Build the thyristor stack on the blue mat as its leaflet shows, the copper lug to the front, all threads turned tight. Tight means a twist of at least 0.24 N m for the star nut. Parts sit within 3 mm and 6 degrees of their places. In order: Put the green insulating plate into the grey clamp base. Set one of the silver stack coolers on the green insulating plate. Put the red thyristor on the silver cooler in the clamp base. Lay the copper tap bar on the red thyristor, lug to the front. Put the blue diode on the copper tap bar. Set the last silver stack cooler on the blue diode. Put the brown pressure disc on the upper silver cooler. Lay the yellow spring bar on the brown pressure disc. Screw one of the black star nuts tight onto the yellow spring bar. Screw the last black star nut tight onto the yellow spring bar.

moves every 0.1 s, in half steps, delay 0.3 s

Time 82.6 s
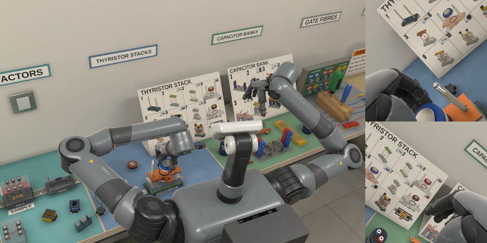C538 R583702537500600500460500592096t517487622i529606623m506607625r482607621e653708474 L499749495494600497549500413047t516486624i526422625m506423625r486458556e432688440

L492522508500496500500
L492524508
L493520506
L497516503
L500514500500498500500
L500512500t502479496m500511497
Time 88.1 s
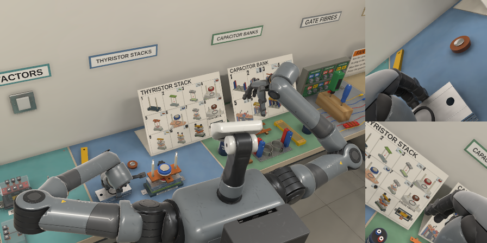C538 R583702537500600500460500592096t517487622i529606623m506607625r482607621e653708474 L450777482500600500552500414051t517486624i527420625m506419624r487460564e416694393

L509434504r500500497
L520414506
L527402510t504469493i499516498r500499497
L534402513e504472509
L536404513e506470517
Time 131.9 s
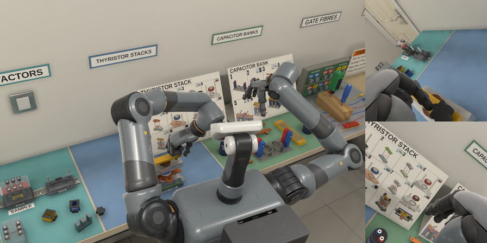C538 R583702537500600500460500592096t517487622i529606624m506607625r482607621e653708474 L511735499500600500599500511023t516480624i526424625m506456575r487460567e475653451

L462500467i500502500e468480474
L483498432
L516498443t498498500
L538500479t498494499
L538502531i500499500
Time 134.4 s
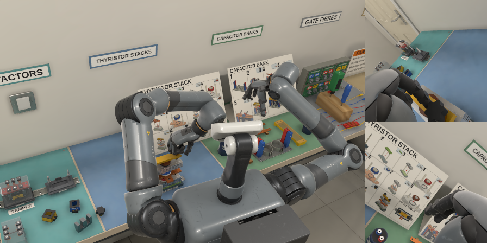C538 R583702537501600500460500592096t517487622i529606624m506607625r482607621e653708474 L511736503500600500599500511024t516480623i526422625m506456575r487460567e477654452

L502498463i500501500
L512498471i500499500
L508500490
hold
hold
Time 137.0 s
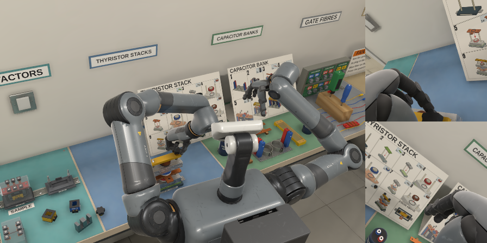C538 R583702537500600500460500592096t517487622i529606623m506607625r482607621e653708474 L508736501500600500592500460012t517473623i525433624m506456571r487460564e467649444

L500498500500528500500
L500498500500518500500t502471489m500500497r500499497
L500498500500514500500
L500498500500514500500m500500497
L500498500500514500500t501471489m500499498r500499499
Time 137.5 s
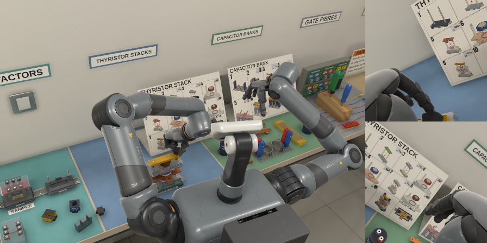C538 R583702537500600500460500592096t517487622i529606623m506607625r482607621e653708474 L507736501500600500578500438012t518473624i525433625m506456567r487460560e461649441

L500498502500514500500
L500498502500514500500
L500498500502514500500r500499499
L500498500500516500500
L500498502500516500500
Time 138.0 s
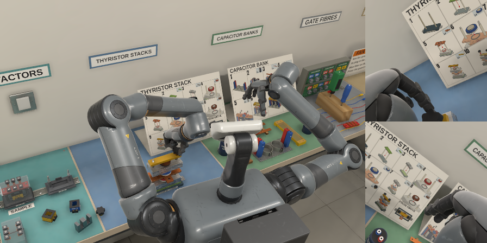C538 R583702537500600500460500592096t517487622i529606623m506607625r482607621e653708474 L507736502500600500570500429013t518473624i525433625m506455564r487458557e458649439

L500500500500498500500
hold
hold
hold
hold
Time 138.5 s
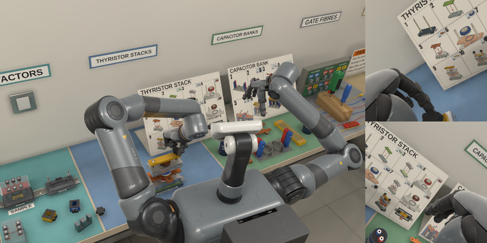C538 R583702537500600500460500592096t517487622i529606623m506607625r482607621e653708474 L507736502500600500568500427013t518473623i525433625m506455564r486457556e458649439

L500498500t500477492i498523491
L500496500t500491498i500509498
L500494500t500501500i500499500
L500492500t500501500
L500480498t500501500i500498500
L495468495500500500500t500501500i500498500
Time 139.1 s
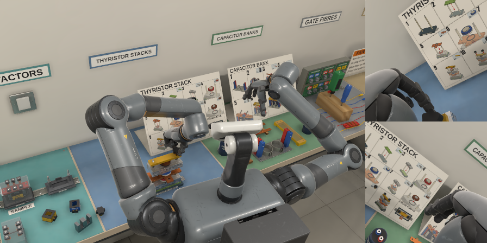C538 R583702537500600500460501592096t517487622i529606623m506607625r482607621e653708474 L507736502500600500568500427014t518474624i525432625m506455564r486457556e457649438

L471470480498490502500t500505500i500496500m500500501r500500501
L445478463495480503500t500508500i501493500m500501505r500501505
L424494451491474504500t499507500i500495500m500500506r500503506
L414506447491472506500m500500506r500502507e464498457
L412516446489470507500t499501500m500500506r500501505e466500458
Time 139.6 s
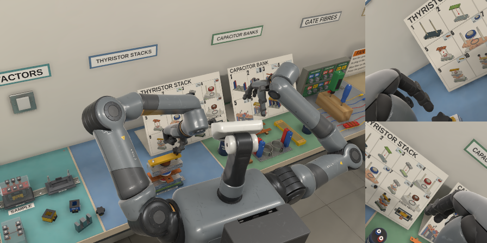C538 R583702537500600500460500592096t517487622i529606623m506607625r482607621e653708474 L503730499499600499571500430020t518478624i526428625m506455565r486458557e453647432

L414522445489470507500r500500504
L416530447489468507500m500500503
L417540449489468507500
L419550450489470507500
L424558451489470507500e477520489
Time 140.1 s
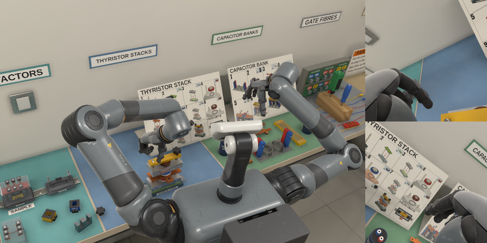C538 R583702537500600500460500592096t517487622i529606624m506607625r482607621e653708474 L481733484496599490587499451027t517484624i526424625m506456574r487460566e443649421

L426560455492470508500e480518494
L428560454492470508500e479524497
L431562456491470506500e477528499
L431564458491470506500e471540500
L439562464491472506500e470546503
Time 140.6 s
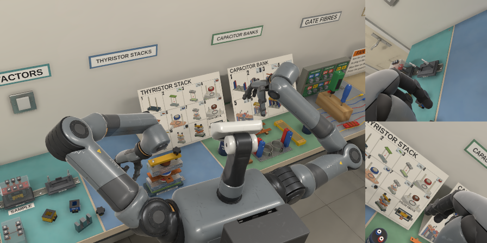C538 R583702537500600500460500592096t517487622i529606624m506607625r482607621e653708474 L460747470494598480597501478027t517483624i526424625m506456575r487460567e435655418

L448560469493476506500
L464546477495482503500
L478530484497488503500e489524505
L490516492498494502500e490518502
hold
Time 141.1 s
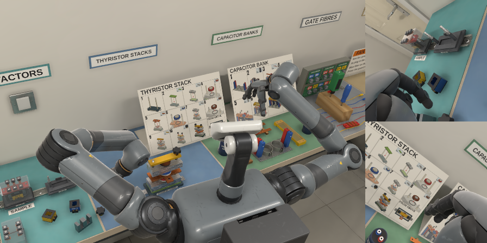C538 R583702537501600500460500592096t517487622i529606624m506607625r482607621e653708474 L444763460496596471600505503027t517483624i526424625m506456575r487460567e429665418

hold
L500498502
L500500500
L495510497500496500500
L492522493498494500500
L493528495498494500500
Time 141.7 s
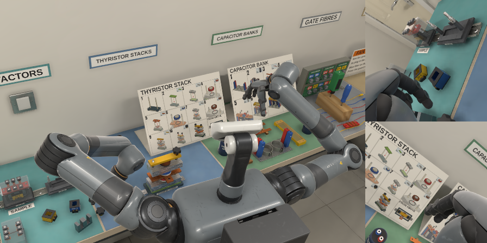C538 R583702537500600500460500592096t517487622i529606623m506607625r482607621e653708474 L442766458496595470600506507027t517483624i526424625m506456575r487460567e428667419

L497530497t500497500i500503500
L500528498t500495500i499506500
L500524498t500495500
L500514498t500495500i499506500
Lt500496500i499506500
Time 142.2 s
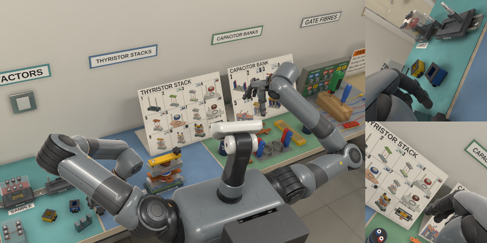C538 R583702537501600500460500592096t517487622i529606623m506607625r482607621e653708474 L441773457497595469599506511025t517482624i526425625m506456575r487460567e427671422

L500500500t500496500i499506500
Lt500498500i500502500
Lt501492498i500508497m500500499r500500499
Lt502484496i499515495m500500497r500500497
Lt502478493i498521492
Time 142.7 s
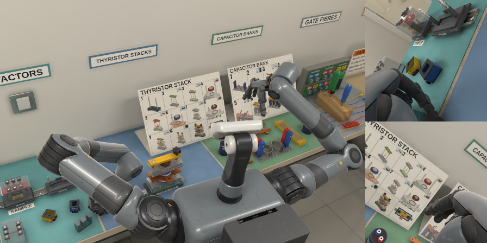C538 R583702537500600500460500592096t517487622i529606624m506607625r482607621e653708474 L440775457497595469599506510016t517477624i525433626m506456575r487460567e427672423

Lt502479494m500500497r500500497
Lt503480494m500500497r500500497
Lt505480495m500500497r500500497
L500496500m500500497r500500497
L500478500
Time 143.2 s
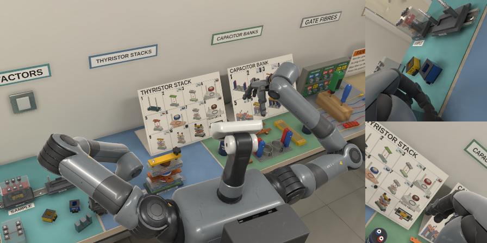C538 R583702537500600500460500592096t517487622i529606624m506607625r482607621e653708474 L440775457497595469599506510012t514474623i525435625m506456571r487460563e427672423

L502456502i498521492m500500497r500499497
L520434514500504500500
L539422528500510500500t506480494m500500497
L554416539500516500500r500499499e527460510
L561418544500518500500e535458519
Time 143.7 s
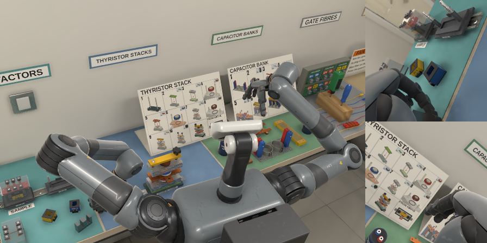C538 R583702537501600500460501592096t517487622i529606624m506607625r482607621e653708474 L441769458497595469599506510013t515474623i525435625m506456567r487459558e428668419

L565420545500518500500
L566422547500516500500
L571430550500518500500
L573442553500518500500
L576452557500516500500
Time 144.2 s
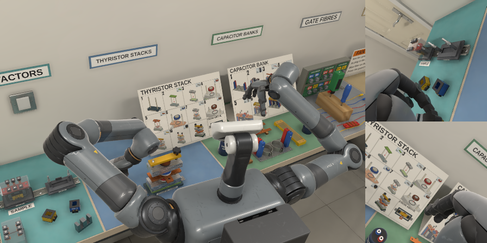C538 R583702537501600500460501592096t517487622i529606624m506607625r482607621e653708474 L456747469493595470600506495013t516474623i525435625m506456564r487458557e436658424

L574464555500516500500
L566472547500514500500e556482539
L551480536500510498500e557474524
L534486525500506500500e542480513
L522490516500504500500e523492509
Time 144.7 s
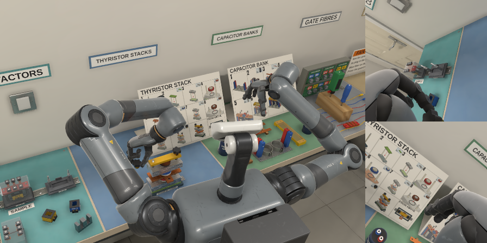C538 R583702537501600500460500592096t517487622i529606624m506607625r482607621e653708474 L476733484487595471598507480013t516474623i525435625m506456564r487458557e450653436

L510496508e507498505
L503498503502502498500
hold
L500500498
L502502500
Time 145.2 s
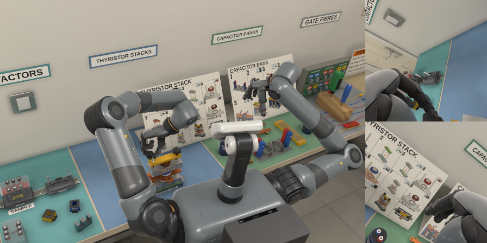C538 R583702537500600500460500592096t517487622i529606624m506607625r482607621e653708474 L483730489486595471597506475013t516474623i525435625m506456564r487458557e456650439

L511504502
L517508504
L515512505502500502500
L509512502
L504512499
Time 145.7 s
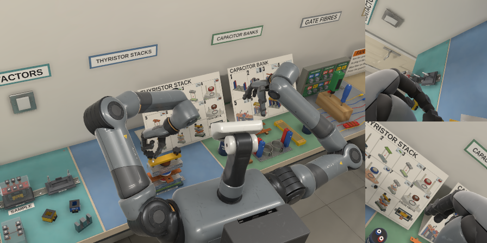C538 R583702537501600500460500592096t517487622i529606623m506607625r482607621e653708474 L484731489487595472597506475013t516474623i525435625m506456564r487458557e457651440

L500512500
L496508501
L496504501
L496500501t506479494m500499499r500499499
hold
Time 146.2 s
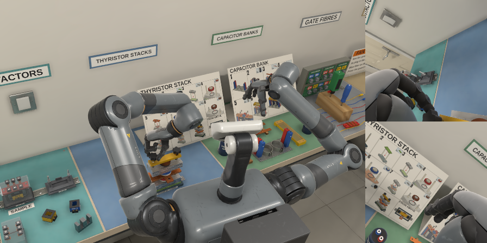C538 R583702537500600500460500592096t517487622i529606623m506607625r482607621e653708474 L486734490486595473597507475013t516474623i525435625m506456564r487458557e458652442

hold
hold
L500502500
L502504500500498498500t504484496i499515495
L502502500t501495499i499505499
L503502495t500501500i500499500
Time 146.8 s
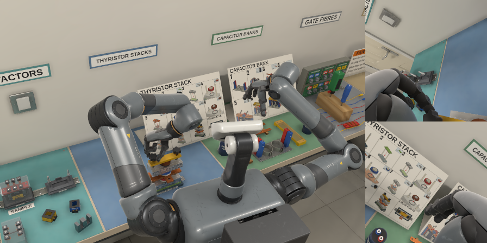C538 R583702537500600500460500592096t517487622i529606624m506607625r482607621e653708474 L486734490486595473597507475014t516475623i525435624m506455563r486457556e458652442

L505502476t500502500
L511502465498500500500t500502500i500499500
L522500499t500503500i500501499
L530498542t501504500i500501499m500500502r500501502
L506500556m500501505r500501505
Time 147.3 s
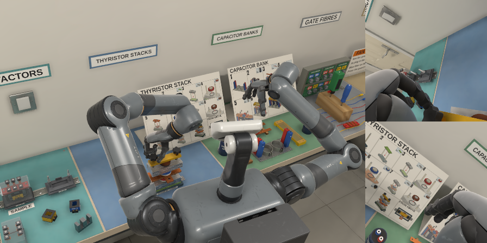C538 R583702538501600500460501592096t517487622i529606623m506607625r482607621e653708474 L487735487487595472597506476019t516477623i526428626m506455563r486457556e457651441

L475500536m500500506r500501505
L456500485m500500506r500501505e472490474
L460498441t500499500i500499500m500500506r500501505
L494498438m500501505r500501505
R497498497 L529502465t498493500
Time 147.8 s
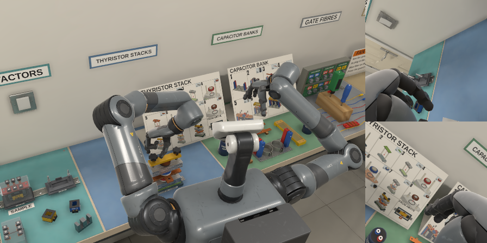C538 R584703538500600499460501592096t517487622i529606623m506607625r482607621e653708474 L485735494487595472597506475024t518482623i526428625m506455570r487459562e458653443

L547502518500498500500
L540500559t500499500
R503502503 L505500558502498498500i500503500
L468500530503498497500t500501500i499506500
L450500478504496499500i500502500
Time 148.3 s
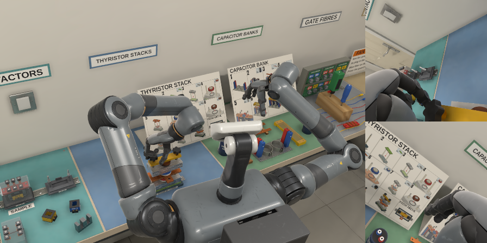C538 R583702537501600500460500592096t517487622i529606624m506607625r482607621e653708474 L489735491487595472597506477024t517479624i526422625m506456575r487460567e461652444

L462500439504496499500e461482455
L499500441504498499500t498497500
L532500470504498499500t498493500
L544500521502496500500t500497500
L535502558500496500500
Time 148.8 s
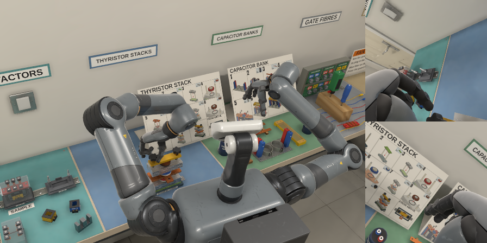C538 R583702537500600500460500592096t517487622i529606624m506607625r482607621e653708474 L483735487490596475598505480026t517484624i526428625m506456575r487460567e456652440

L500502557502498498500
L467500528503498497500
L454500477503496497500
L466500438504496499500
L501500440e488484474
